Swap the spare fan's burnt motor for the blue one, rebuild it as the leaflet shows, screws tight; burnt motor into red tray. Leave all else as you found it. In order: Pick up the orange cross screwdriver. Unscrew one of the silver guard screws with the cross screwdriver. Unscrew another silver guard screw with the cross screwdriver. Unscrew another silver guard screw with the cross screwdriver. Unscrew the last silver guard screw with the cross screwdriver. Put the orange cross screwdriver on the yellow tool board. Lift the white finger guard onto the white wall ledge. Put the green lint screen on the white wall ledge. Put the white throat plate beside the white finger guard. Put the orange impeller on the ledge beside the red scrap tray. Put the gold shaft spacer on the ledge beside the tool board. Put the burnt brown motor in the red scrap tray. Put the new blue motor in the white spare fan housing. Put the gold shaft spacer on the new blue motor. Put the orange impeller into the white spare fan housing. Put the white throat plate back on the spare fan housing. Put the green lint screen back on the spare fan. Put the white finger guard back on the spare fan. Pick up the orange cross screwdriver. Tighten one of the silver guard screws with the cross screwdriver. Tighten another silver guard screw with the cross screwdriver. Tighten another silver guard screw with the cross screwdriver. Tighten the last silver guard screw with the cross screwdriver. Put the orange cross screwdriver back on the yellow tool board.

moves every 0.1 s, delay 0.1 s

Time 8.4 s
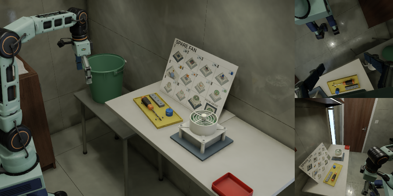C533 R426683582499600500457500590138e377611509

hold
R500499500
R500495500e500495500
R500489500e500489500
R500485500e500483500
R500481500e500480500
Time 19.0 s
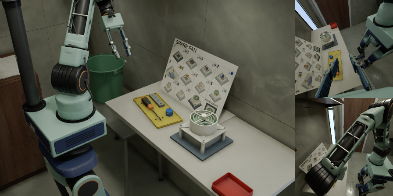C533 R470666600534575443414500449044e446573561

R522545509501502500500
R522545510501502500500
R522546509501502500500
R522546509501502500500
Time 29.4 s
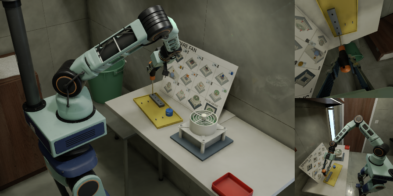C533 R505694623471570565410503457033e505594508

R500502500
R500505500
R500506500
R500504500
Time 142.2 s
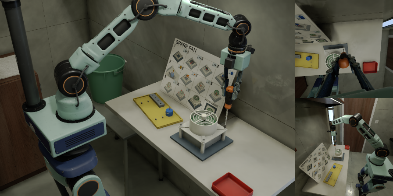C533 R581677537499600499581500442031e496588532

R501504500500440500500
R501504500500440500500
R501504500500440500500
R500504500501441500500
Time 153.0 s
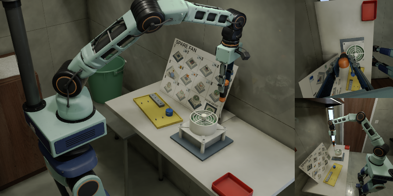C533 R575673546499600502426501433031e498586508

R476501527500557501500
R478502523500556500500
R480501520500558500500
R485501514500558501500
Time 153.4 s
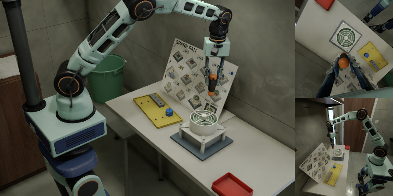C533 R565674558500600502401500512031e491579517

R490501508500556501500
R495501504500557501500
R499500501500557500500
R501500500500557500500
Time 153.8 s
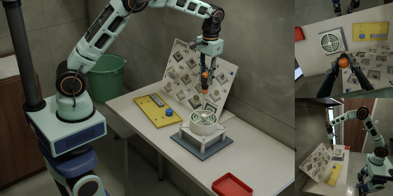C533 R560674562499600501446499584031e486576524

R500501500500556500500
R500501500500557500500e496499509
R500500500500557500500
R500500499500557500500
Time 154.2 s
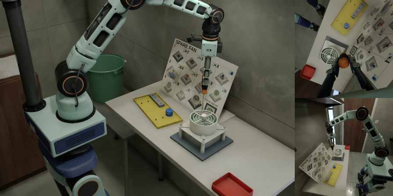C533 R561675562500600501529499596031e484576529

R500501499499556500500
R500501500499557500500
R500501500500557500500
R500500500500557499500
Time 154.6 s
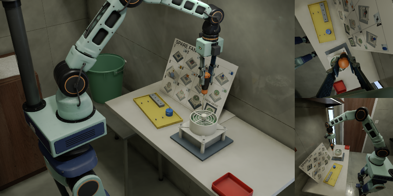C533 R561675562499600500592501539031e482576534

R499500500500556500500
R499501500500557500500
R500502500500557500500
R500501500499557500500e498503510
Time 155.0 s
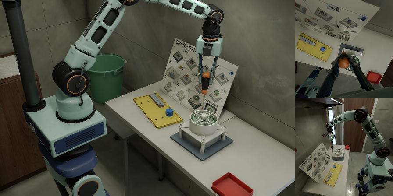C533 R560676562499600500589501455031e480577540

R499500500499553500500
R500500500500533500500
R500500500500512500500
hold
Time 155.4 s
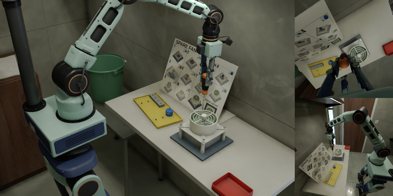C533 R560676562499600500538500407031e479578544

hold
hold
hold
hold
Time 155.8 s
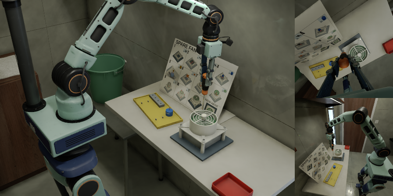C533 R560676562499600500536500407031e479578544

hold
hold
R499502500
R499503500
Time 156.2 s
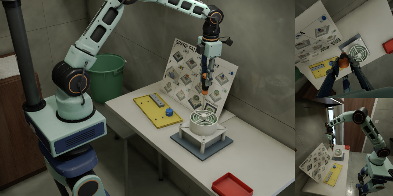C533 R560676562499600500536500407031e479578544

R499503500
R500503500
R500503500
R500503500
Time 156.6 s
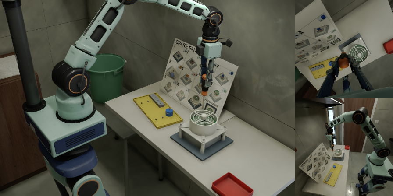C533 R560677562499600500536500407031e480578544

hold
hold
hold
R500502500501475500500
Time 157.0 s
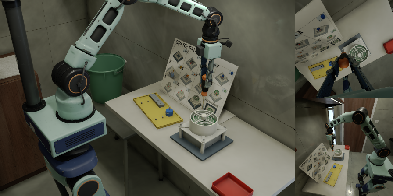C533 R560678562499600500536500407031e480578544

R500503499501450500500
R501503499501442500500
R501502500500442500500
R501502501500441500500
